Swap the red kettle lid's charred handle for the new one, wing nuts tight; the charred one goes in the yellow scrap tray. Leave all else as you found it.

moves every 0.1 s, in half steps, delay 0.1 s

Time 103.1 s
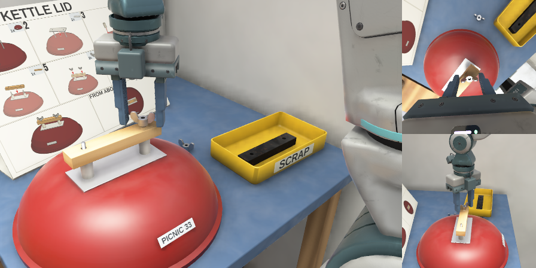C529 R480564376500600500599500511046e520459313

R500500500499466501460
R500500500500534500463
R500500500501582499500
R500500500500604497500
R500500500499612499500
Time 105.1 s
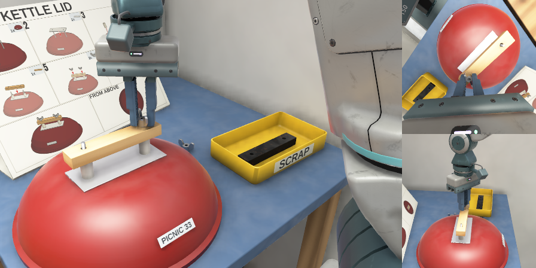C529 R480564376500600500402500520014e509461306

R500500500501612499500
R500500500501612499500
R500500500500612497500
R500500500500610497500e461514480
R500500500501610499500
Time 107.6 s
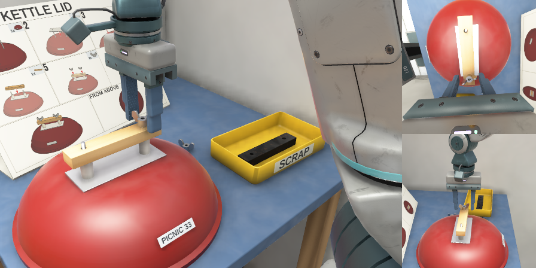C529 R480564376500600499418500557046e507462305

R500500500501390501500e519494509
R500500500499390501500
R500500500499390501500
R500500500499390501500
R501498499500392500500
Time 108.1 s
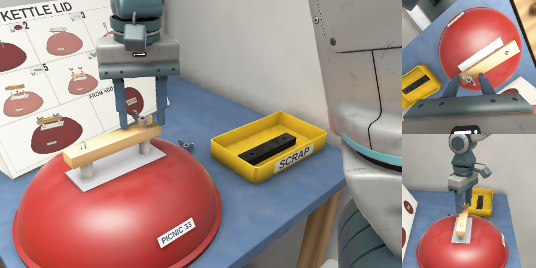C529 R480565376500600499409500458046e512460308

R500498500501392501500
R500500500500390503500
R500500500499390501500
R500500500500390500500
R500500500500390500500
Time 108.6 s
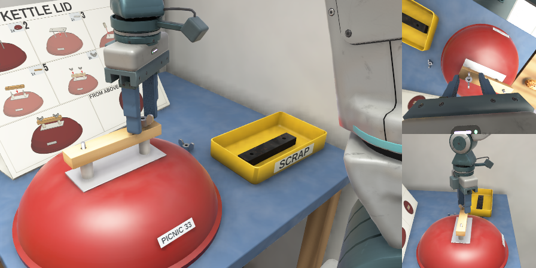C529 R480564376500600500488500401046e516459311

R500500500500390500500
R500500500499392501500e503500503
R500500500499392501500
R499500499500390503500
R500500500500390503500
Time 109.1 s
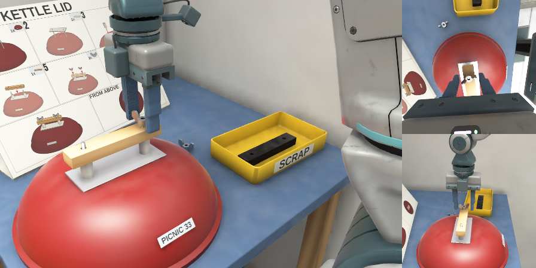C529 R480564376500600500579500438046e518459312

R500500500500390500500
R500500500500390500500
R500500500500390503500
R501500501500402503460
R500498500500466500460
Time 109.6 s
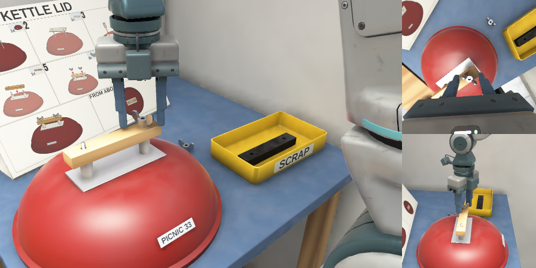C529 R480565376500600500594500533031e521459314

R500500500500536500469
R499500499500582500500
R499500499501604499500
R500500500501610499500
R500500500499612499500
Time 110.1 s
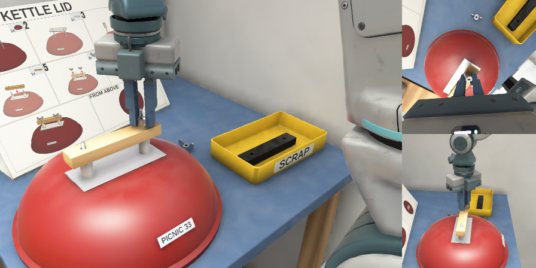C529 R480565376500600500594500465014e520459313

R500500500499612499500
R500500500499612499500e485502489
R500500500500612497500
R500500500500612497500
R500500500499612499500
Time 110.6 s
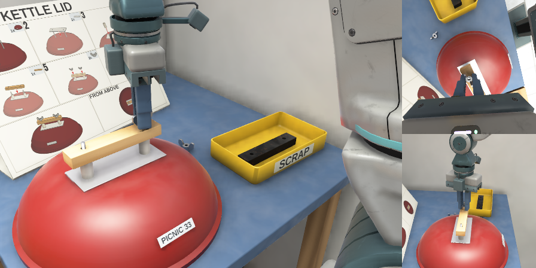C529 R480565376500600500516500401014e517460311

R501500499500612500500
R501500499500612497500
R501500499499612499500
R501500499499612499500
R501500499500612500500e481502488
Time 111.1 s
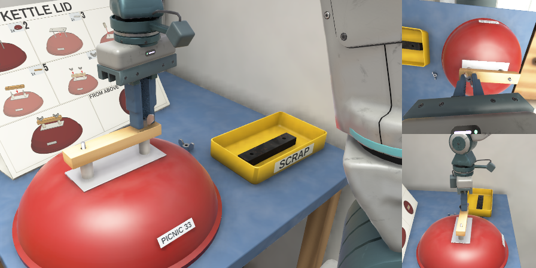C529 R480565376500600500423500436014e514460309

R499500499501612499500
R499500499500610497500
R500500500499610499500
R500500500500612500500
R500500500501612499500
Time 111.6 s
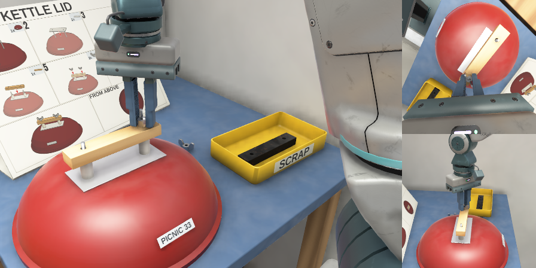C529 R480565376500600500406500534014e509461306

R500500500501612499500
R500500500500612500500e470510483
R500500500499612499500
R500500500500612497500
R500500500500612497500
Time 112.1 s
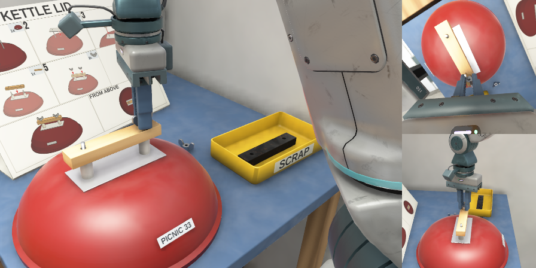C529 R480565376500600500483500598014e501464302

R500500500501612499500
R500500500501612499500
R500500500501612499500
R500500503500604497500
R500500503499564499500
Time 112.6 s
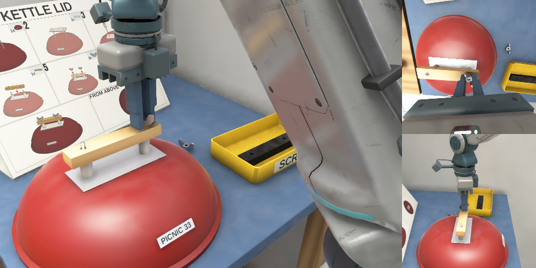C529 R480565376500600500575500566014e489470296

R501500501500522500500
hold
hold
R501500501500454500532
R501500501500408500500e537476515
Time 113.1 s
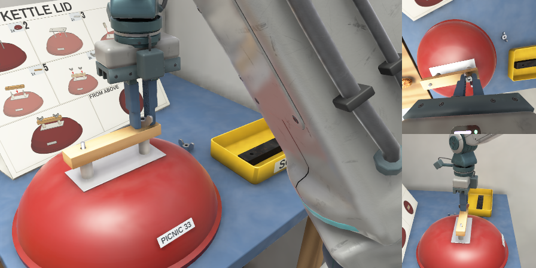C529 R480565376500600499573500568029e489470297

R501500501500392503500
R499500499500390503500
R500500500500390500500
R500500500500392500500
R499498499499392501500
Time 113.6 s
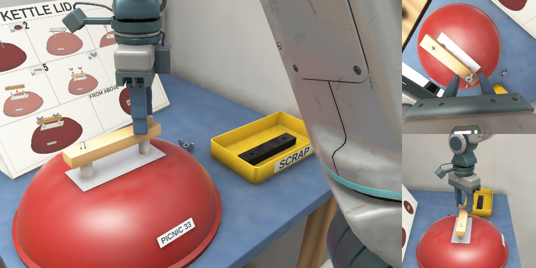C529 R480565376500600500481500598046e501463302

R500498497499390501500
R500500500500390503500
R500500500500392503500
R500500500500392500500
R500500500500390500500e514498508
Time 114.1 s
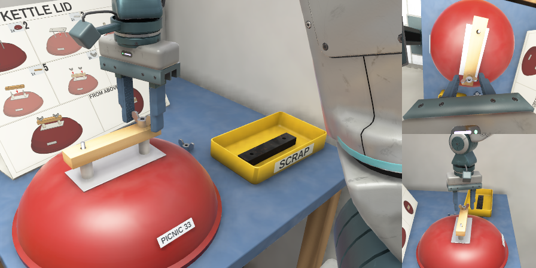C529 R480565376500600500406500535046e510461307

R499500501499390501500
R500498500499392501500
R500498500500392500500
R500500500501390501500
R500500500499390501500
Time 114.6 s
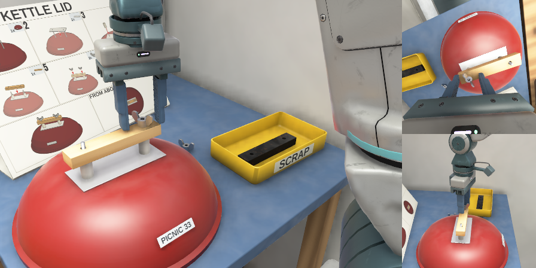C529 R480565376500600500422500438046e514460309

R500500500499390501500
R500500500500390500500
R500500500500392500500
R500500500499392501500
R500500500499390501500
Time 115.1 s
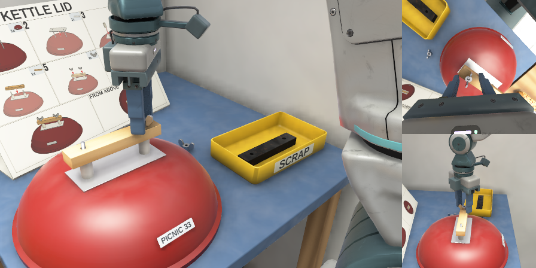C529 R480565376500600500512500401046e517460312

R500500500500390503500
R500500500500392503500e504498501
R501500499500392500500
R500500500500390500500
R501500501499390501500
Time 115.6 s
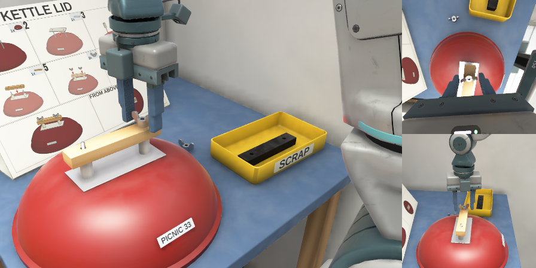C529 R480565376500600500591500459046e519459313

R500498500500396503500
R499500499501418501500
R500500500500440500500
R500500500500452500500
R500500500500456500500
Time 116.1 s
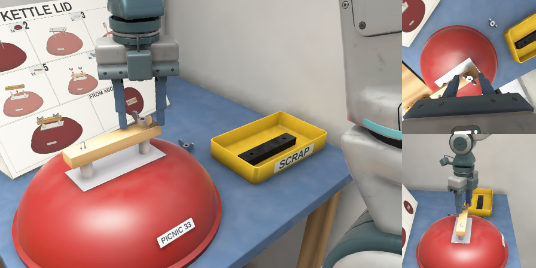C529 R480565376500600500596500529046e521459314

R500500500500470500460e512500508
R500500500500512500460
R501498501500556500466
R499498499500588500500
R500498500500604500500
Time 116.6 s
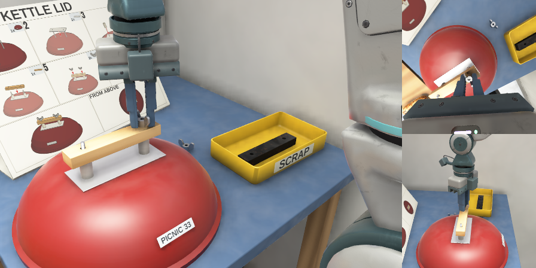C529 R480565376500600500600500505014e522459315

R500498500500608500500
R500498500501608499500
R500498500500608497500
R500498500500608497500
R500498500499608499500
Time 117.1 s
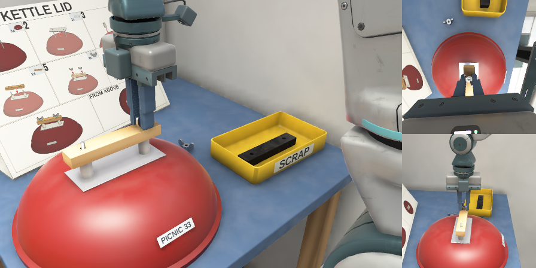C529 R480565376500600500558500418014e520459313

R500498500500608500500
R500498500501608499500
R501498499499608499500
R501498499499608499500
R501498499499608499500
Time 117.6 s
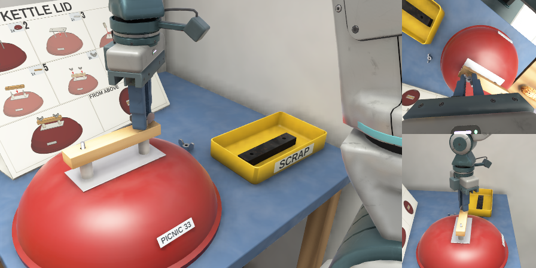C529 R480565376500600500461500408014e518459312

R501498499499608499500e484502491
R501498499499608499500
R501498499500608497500
R501498499500608497500
R500498500499608499500
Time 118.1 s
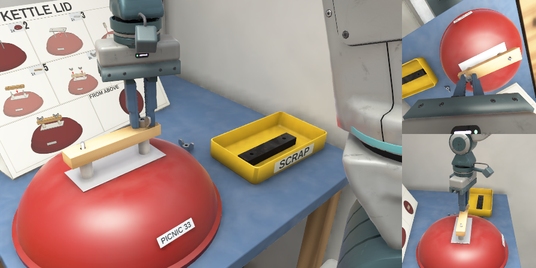C529 R480565376500600500401500484014e515460310

R500500500500608500500
R500500500501608499500
R500500500500608497500
R499500499499610499500
R499500499500608500500e478504485
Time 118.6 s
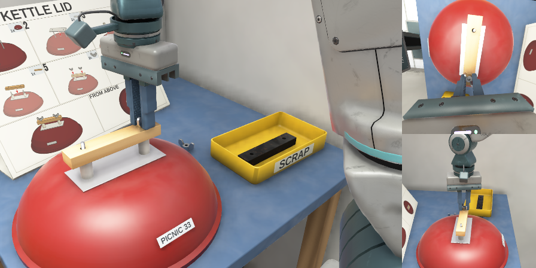C529 R480565376500600500434500575014e511461308

R500500500501608499500
R500500500500608497500
R500500500500608500500
R500500500500608500500
R500500500500608497500
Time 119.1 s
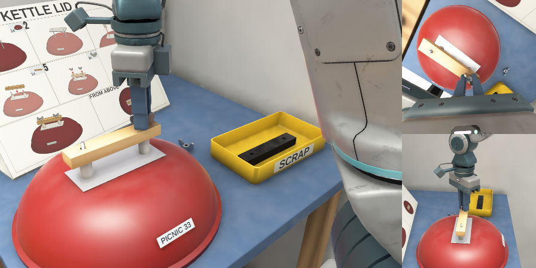C529 R480565376499600500528500596014e505462304

R500500500500596497500
R499500501500554500500
R499500501500518500500
R499500501500502500500
hold
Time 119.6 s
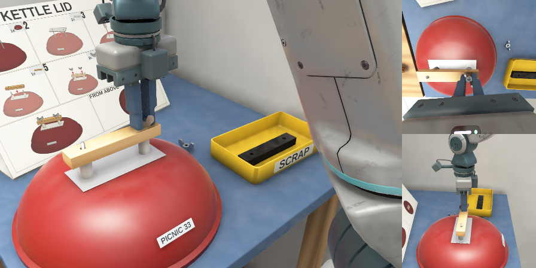C529 R480565376500600500567500574014e501464302

R500500500500486500532
R500500500500448500500
R500500500500414500500
R501498501500402503500
R500498500500400503500
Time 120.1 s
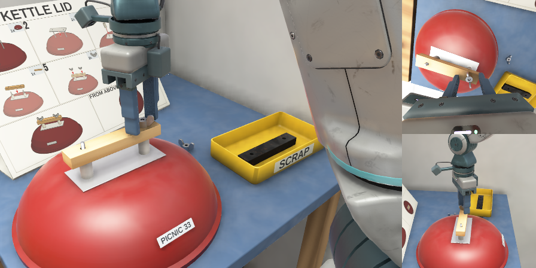C529 R480565376500600500521500598046e506462305

R500500500499400501500
R500500500500400500500
R500500500500400500500
R500500500499400501500
R500500500499400501500
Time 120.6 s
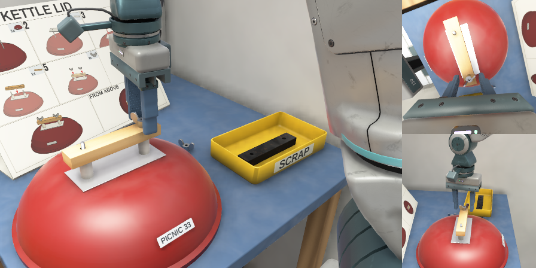C529 R480565376500600500433500574046e511460308

R500498500499400501500
R500498500501400501500
R500500500501400501500
R500500500499400501500
R500500500499400501500
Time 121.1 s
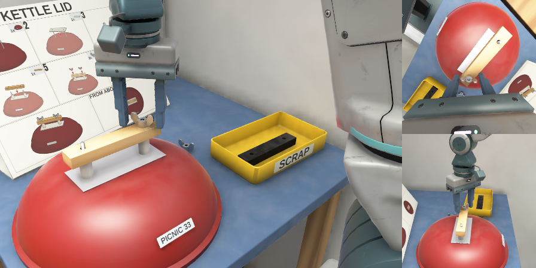C529 R480565376500600500400500490046e515460310

R500500500500400500500
R500500500500422500460
R500500500500484500460
R500500500500546500469e488502492
R500502500500582500500
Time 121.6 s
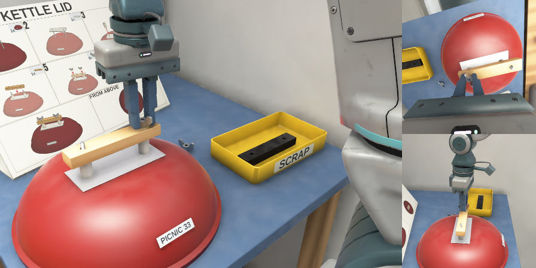C529 R480565376500600500410500456014e516460311

R500502500500598497500
R500502500500602497500
R500504500500604500500
R500504500500604500500
R500506500501602499500
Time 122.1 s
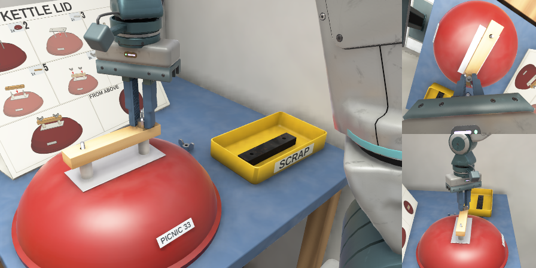C529 R480565376500600500411500545014e513460309

R500506500500604497500
R500506500499592499500
R500506500500556500500
hold
hold
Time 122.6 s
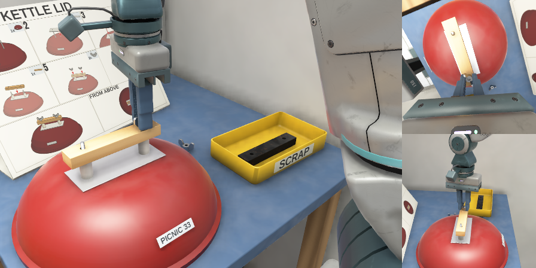C529 R480565376499600500451500587014e510461307

R500504500501504499531
R500500500
hold
R500498500500502500500
hold
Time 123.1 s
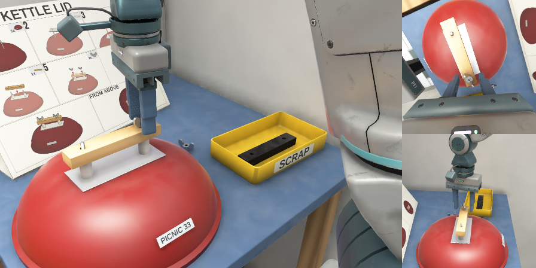C529 R480565376500600500453500588045e510461307

hold
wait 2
R503480503500488500500
R505460507500474500500
R506454514499466501500
R508462521500462500500
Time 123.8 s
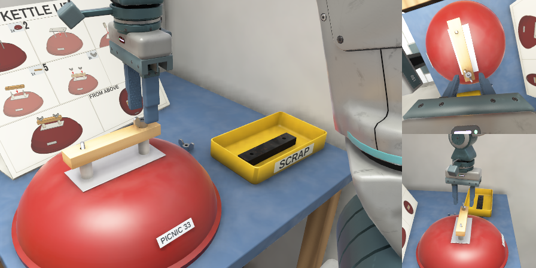C529 R481558378500600500440500580045e514459307

R511474532500462500500
R517484540500462500500
R519498545500462500500
R517508543500462500500
R517516540500462500500
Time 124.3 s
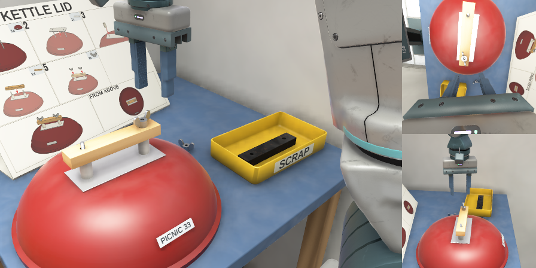C529 R485555388500600500415500553045e513461312

R517520540500462500500
R516524539500462500500
R516528536500462500500
R516530536499462501500
R514530535500462503500
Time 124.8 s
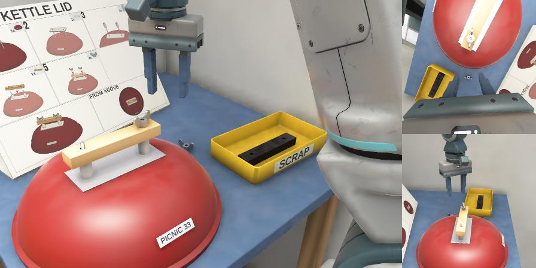C529 R489562398500600499402500520045e509465322

R514532532501462501500
R514534532500462500500
R513536531500462500500
R513536531501462501500e490518532
R512536525501462501500e491518530
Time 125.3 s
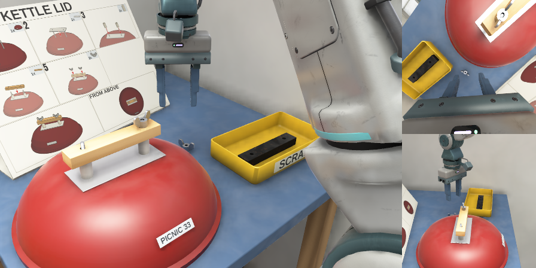C529 R493571407500600500401500484045e507470331

R511540524500462500500e497520533
R511542524500462500500
R509542519500462500500
R506544517501462501500
R505546513501464501500
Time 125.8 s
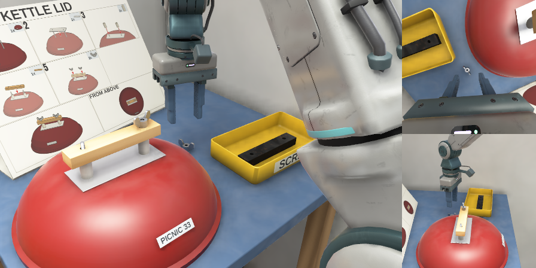C529 R495583412500600499414500450045e507475340

R505544510500464500500
R503540506500466500500
R501526501500480500500
hold
hold
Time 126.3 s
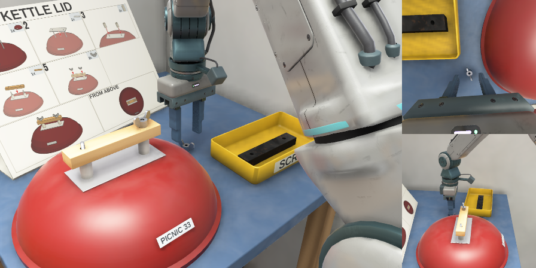C529 R496591414500600499427500432045e507478346

hold
hold
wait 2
R500516500
R500532500500502500500
R500536500
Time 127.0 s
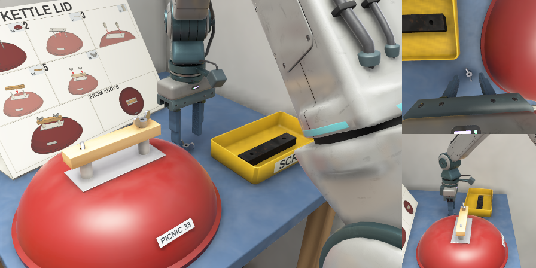C529 R496594414500600499426500432045e507480347

R500530497500502500500
R500518497
hold
hold
R500500500500500500460
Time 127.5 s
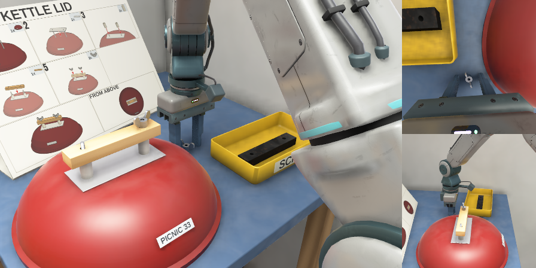C529 R496599414500600499426500433045e506482349

R500500500500500500460
R500500500500500500460
R500500500501500501486
hold
R501498501500500500500
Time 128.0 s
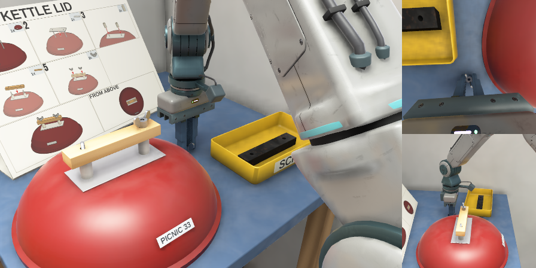C529 R496599414500600500426500433014e506481349

hold
R500500500
hold
R500496500500498500500
R499474499500490500500
R497448497500480500500
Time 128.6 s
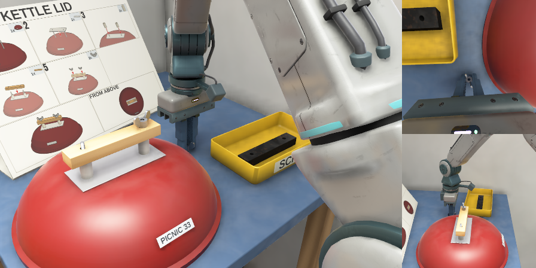C529 R496597414500600500428500431014e507480348

R495430493500470500500
R494426489500464500500
R491426486500464500500
R488428481500464500500
R485430475500464500500
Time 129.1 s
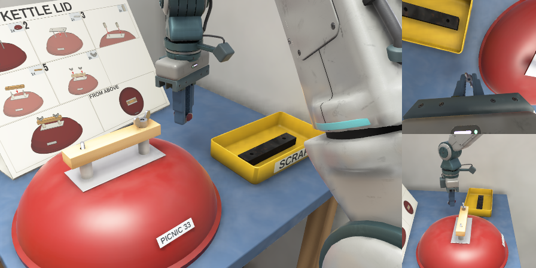C529 R494577410500600500453500412014e513471338

R482430470500464500500
R479432467499464499500
R477436466499462499500
R476438464499462501500
R476442461499464501500
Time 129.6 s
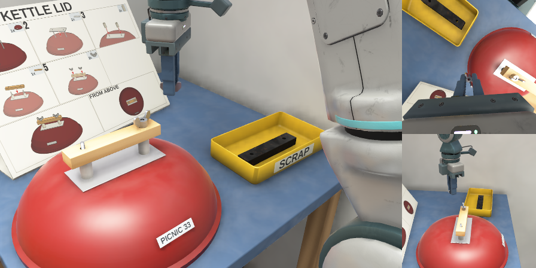C529 R488559401500600500486500401014e518464327

R471458452500464500500
R465478443500464500500
R461490437500464500500
R461498437500464500500
R459500435500464500500
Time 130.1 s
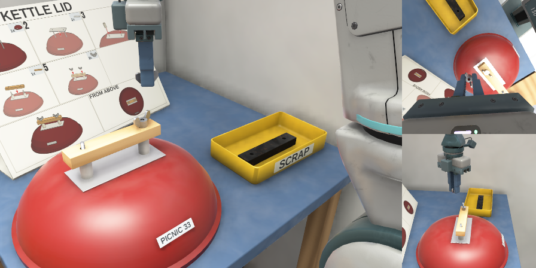C529 R479553386500600500520500402014e522460317

R459498435497464500500
R460498434497464500500
R460500434500464500500
R460502434500464500500
R461502437500464500500
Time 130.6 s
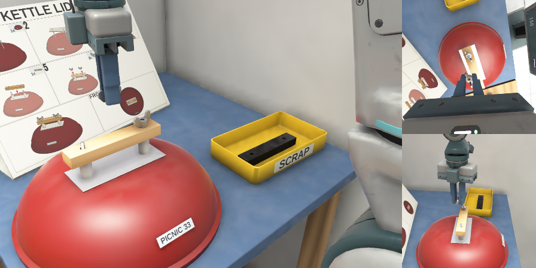C529 R467553368500600500552500414014e523458311

R467510448499468501500
R476516459499474501500
R488512478500486500500
R495504493500496500500
hold
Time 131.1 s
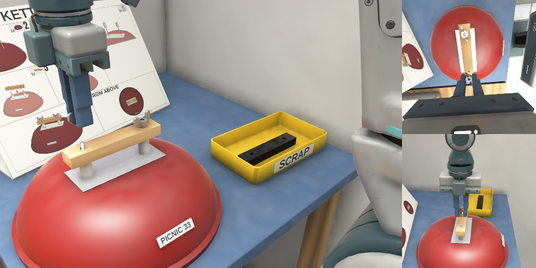C529 R462555359500600500567500426014e522458309

hold
hold
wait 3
R497518500
R496536499
R496538499
